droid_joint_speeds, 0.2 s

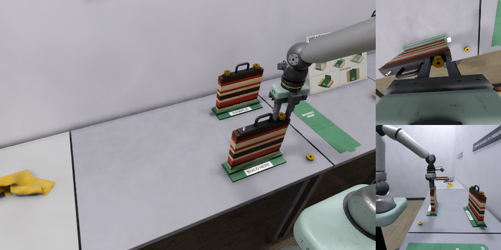R joints 2 4 15 123 -1 53 -155, 406 80 223, 0 0 -100, -19 -98 0, 38. Torso joints 508. Camera -69 631 777, 68 -28 -68, -39 -92 -1

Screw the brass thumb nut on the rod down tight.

[0.00, 0.00, 0.00, 0.00, 0.00, 0.00, 0.00, 0.65, 0.000]
